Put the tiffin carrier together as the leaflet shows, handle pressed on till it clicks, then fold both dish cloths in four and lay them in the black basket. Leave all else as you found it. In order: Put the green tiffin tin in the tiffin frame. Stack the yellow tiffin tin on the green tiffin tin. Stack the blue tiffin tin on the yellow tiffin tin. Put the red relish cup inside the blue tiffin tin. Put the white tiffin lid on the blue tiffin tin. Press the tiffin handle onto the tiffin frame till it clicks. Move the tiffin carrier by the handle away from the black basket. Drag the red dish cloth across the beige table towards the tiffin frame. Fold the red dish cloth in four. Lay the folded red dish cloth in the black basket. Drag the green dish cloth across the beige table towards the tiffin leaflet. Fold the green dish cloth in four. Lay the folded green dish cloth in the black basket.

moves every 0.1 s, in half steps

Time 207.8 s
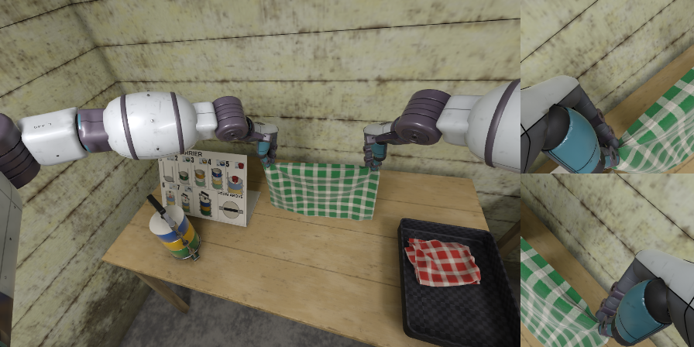C544 R565632385499600500495500600000t519547654i530561654m503561654e633548269 L489632402500600500455500411000t522459653i530441654m509443653e374550332

hold
hold
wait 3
R502530500 L500530500
R502560500e498524511 L498562498
R500588490e500536512 L496588488
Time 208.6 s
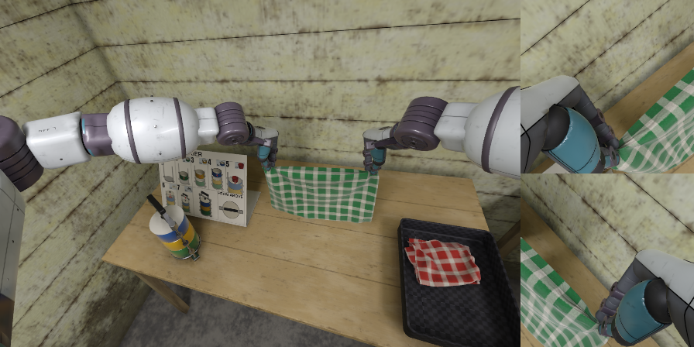C544 R565638384499600500495500600000t519548654i530561654m503561654e633550270 L489638401500600499455499411000t522459653i530441654m509443653e375553333

R497586480e505536503 L494584479e497536505
R493574457 L489572457e487530496
R490552439 L486552441
R487542431 L484544430
R486552427 L486552425
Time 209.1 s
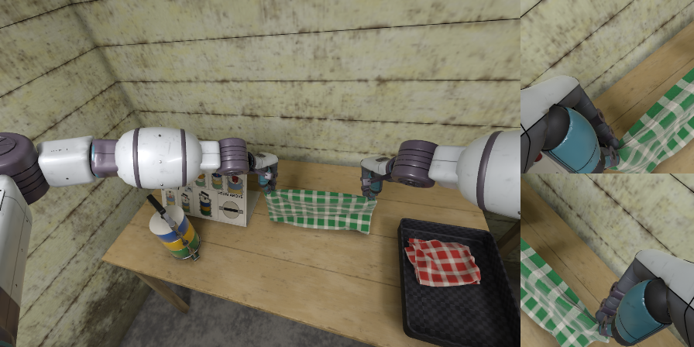C544 R562655374499600501495499600000t519548654i530560654m503561654e636559266 L486655390500600500455500411000t522459653i530441654m509443653e370562331

R486556429 L486556429e478530489
R487558433 L487558433e480530489
R487562431 L487562431e480536489
R486560429 L484560430e480540487
R484558426 L484560428e482540487
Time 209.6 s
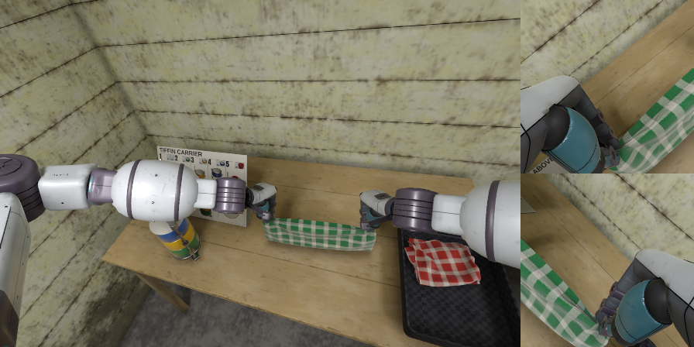C544 R559671355500600500495500600000t519548654i530560654m503561654e641569260 L482671372500600500455500411000t522459653i530441654m509443653e365571328

R484558428 L484558428e484540486
R486558427 L484558426e484540486
R486554427 L486554425e484540486
R486540425 L486540425e483534484
R485528421 L483528422e481528483
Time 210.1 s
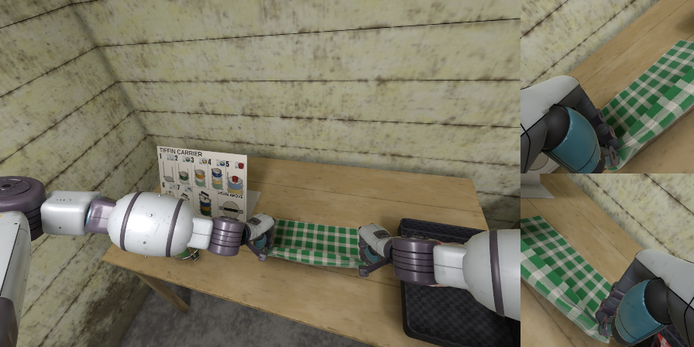C544 R554685336500600500495500600000t519548654i530560654m503561654e643579253 L478685353500600500455500411000t522459653i530441654m509443653e360581325

R483514420 L483514420e479522481
R485506421 L485506421e481518481
R487500433 L487500435e483512484
R490502449 L490502449e488510488
R495504472 L493504471e493506495
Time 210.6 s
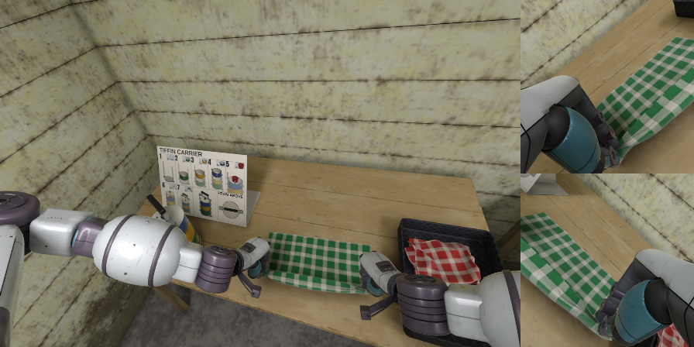C544 R550687318500600500495500600000t519548654i530560654m503561654e646583244 L474687334500600500455500411000t522459653i530441654m509443653e355586320

R499500492 Le498500498
hold
L500500502
hold
hold
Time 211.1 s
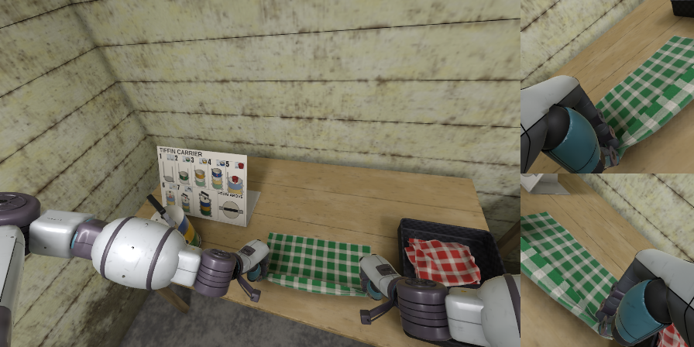C544 R550687317500600500495500600000t519548654i530560654m503561654e646583244 L474687333500600500455500411000t522459653i530441654m509443653e355586320

hold
R500502502
hold
hold
hold
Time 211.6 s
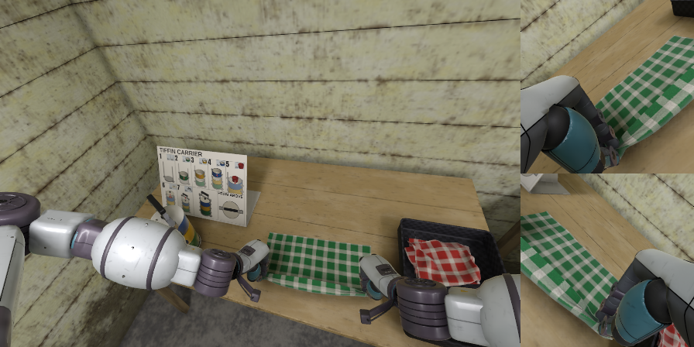C544 R550687317500600500495500600000t519548654i530560654m503561654e646583244 L474687333500600500455500411000t522459653i530441654m509443653e355586320

R507496521500504500500 L506496523500498500500
R514492546500510500500e492490524 L514492548500494500500
R519492570500514500500e488488536 L520492572500490500500
R521496582500516500500e483492543 L522498584500488500500e535490529
R522508586500518500500e479500548 L522508588500486500500e539496530
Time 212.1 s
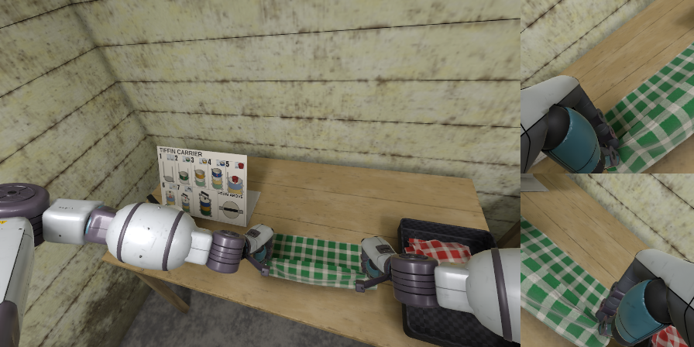C544 R554686332499600500506500600000t519548654i530560654m503561654e644581250 L478686349500600499462499408000t522459653i530441654m509443653e360585324

R520518584500518498500e476506549 L522514586502486500500e541502528
R521528578500516498500e476514549 L521526580500488500500e543512525
R520532574502514500500e475516545 L520532576500490500500e542516523
R518536570502512500500e476518540 L520534572502490500500e540518522
R516534570502510500500e474518539 L520532572502492500500e540518520
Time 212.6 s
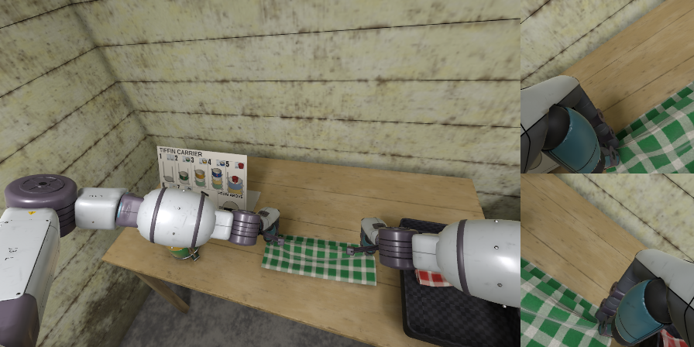C544 R560693352500600500519501598000t519548654i530560654m503561654e638584263 L484693369500600499471499404000t522459653i530441654m509443653e371587331

R517536566502508500500e474518539 L517534568502492500500e539518518
R516538558502508500500 L514536563502492500500e537520516
R508536535502506500500 L510536539e528522512
R502534510500504500500 L502534514502498500500
R498530488 L498530490
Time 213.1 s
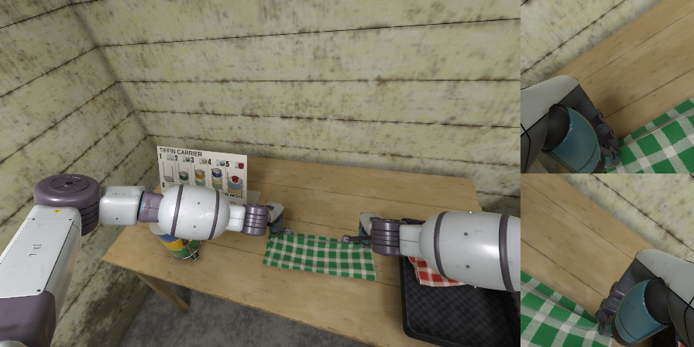C544 R562703361499600499524501597000t519548654i530560654m503561654e633589271 L487702380500600499475499403000t522459653i530441654m509443653e380592335

R497522480502502500500 L495522481
R497518480 L495518481
R497516484 L495516485
R499508494 L499510492
hold
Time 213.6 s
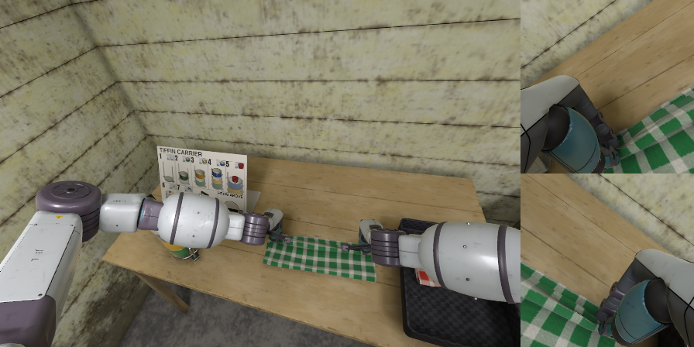C544 R562707358500600500524500597000t519548654i530560654m503561654e633592269 L486706376500600500476500403000t522459653i530441654m509443653e379595333

hold
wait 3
R500498502 L500498502t504459483
R501496504t507533485i498482491m503493495 L501498504t503467487i499517491m498505496
R501494506t504505496i499507500m502513500 L501494508t501489496i500494500m498490500
R502492510t502479500i499526501m501528501 L502492510t500508500i500478501m499475502
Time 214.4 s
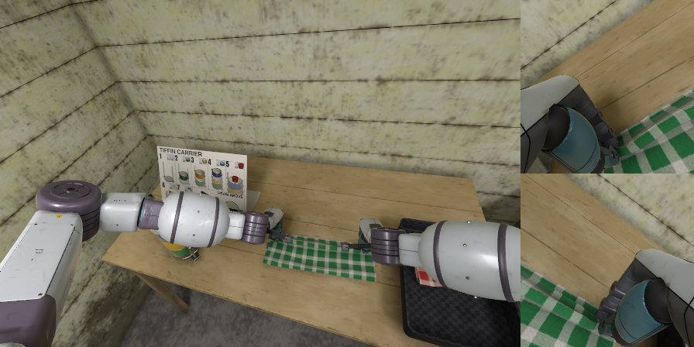C544 R562706358500600500524500597000t519549653i531562655m504564654e633592269 L486705377500600500475500403000t522458653i529439654m507440653e379595333

R503484516t502472501i499531500m501529501 L505484515t500512501i501475501m499478502
R503476520t502471501i499528499m502523500e497480509 L505476519t499517502i501477500m499479501e507480507
R506470523t501487500i500513499m501510499 L506470523t499508501i500490500m499491500e508474509
R506468523t500498500i500503500m501503500 L504466526i500498500
R505474519 L503474520
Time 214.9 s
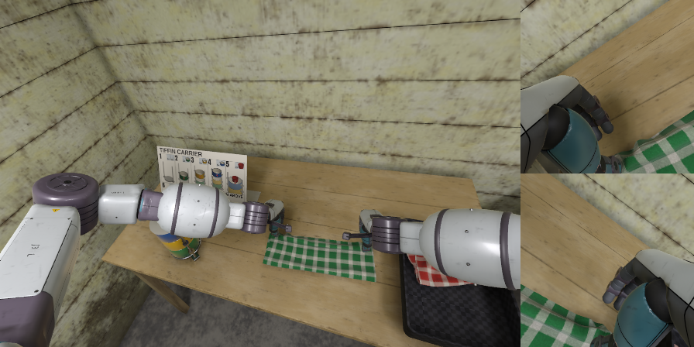C544 R563700363500600500524500597052t522521653i530594654m506594654e632588271 L487699382500600500476500403037t521470653i530413655m506414654e380590335

R503476516500498500500 L503476518m500501500
R495484509500490500500m500499500 L502478510
R486492502500480500500 L500478502
R477496498500470500500e500482502 L502476498
R473494496500464500500e499478504 L500472498
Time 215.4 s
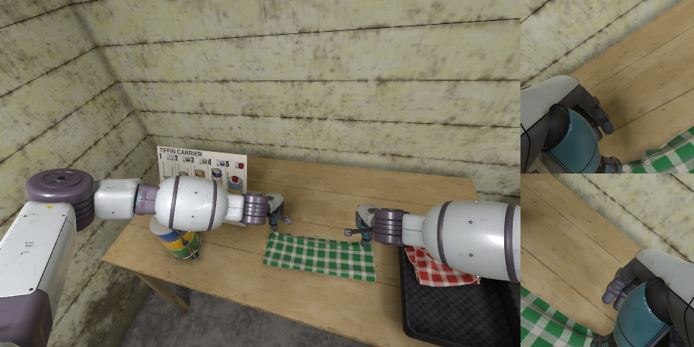C544 R560696365500600500511500599050t521523654i530593655m506593655e633584271 L488693384500600500475500403036t521470653i530414655m506414654e379587335

R471492497500462500500e499476506 L500468500
R471494497500462500500e497478509 L498470498
R471496497500462502500e496476511 L496470499
R471492499500462502500 L492468499
R471496495498462500500 L488472498
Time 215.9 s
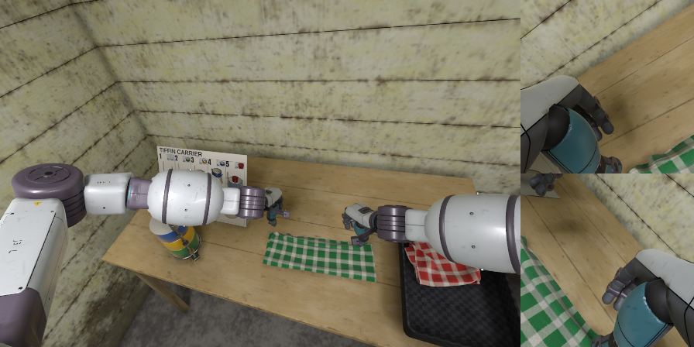C544 R553695365500600500477500597050t521523654i530593655m506593655e632578274 L487685384500600500476500403036t521470653i530414655m506414654e377583334

R468496493498462500500e487474520 L483476497e485480494
R469496495500462500500e489480518 L479478497
R466498493500462502500e485480521 L479478495
R466500493498462502500e478474528 L477480496
R464498492498462502500e469462535 L475480498
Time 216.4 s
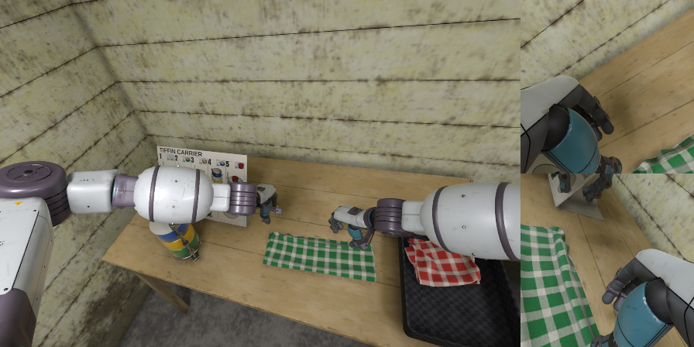C544 R545694363500600500445500583050t521523654i530593655m506593655e628572280 L482679383500600500476500403036t521470653i530414655m506414654e371578332

R462502488498462500500e455450550 L473486496
R462504488500462500500e439432563 L473486496
R464506488498466500500e421418574 L477488498
R470506493500474500500e440450552 L480490499
R475504494502478498500e506532497 L484492499
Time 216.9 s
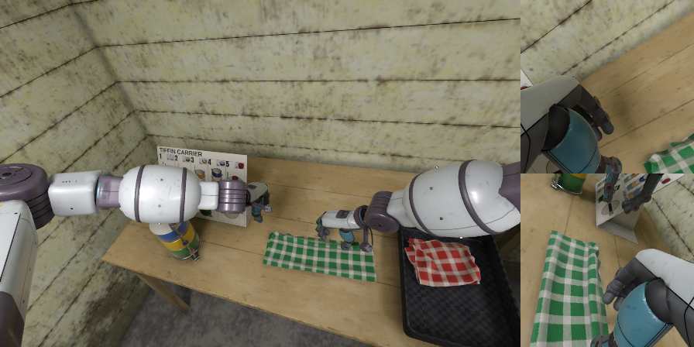C544 R535695361500600500422499563050t521523654i530593655m506593655e614558294 L475675382500600500476500403036t521470653i530414655m506414654e365576328

R469506487500472500500e546594462 L483490497
R468510479498466500500e543606463 L479488493
R458508480500462502500e517584481 L475484496
R452510481500462502500e501570494 L471486499
R455510483500466502500e492556501 L471492499498498500500
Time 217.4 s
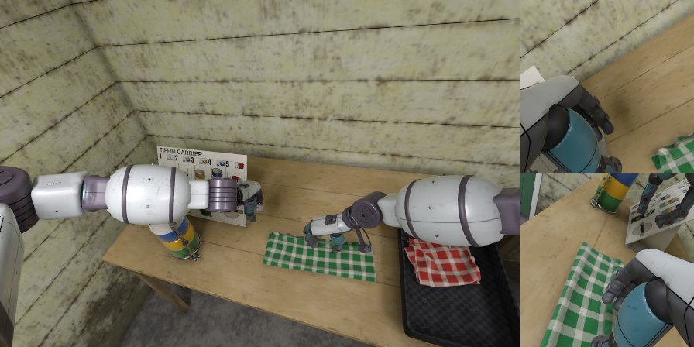C544 R526697357500600500407500537050t521523654i530593655m506593655e620579288 L470672381500600500475500403036t521470653i530414655m506414654e360574325

R464508488500472500500 L477492498
R481504493500482500500 L488494498
hold
R500502498
hold
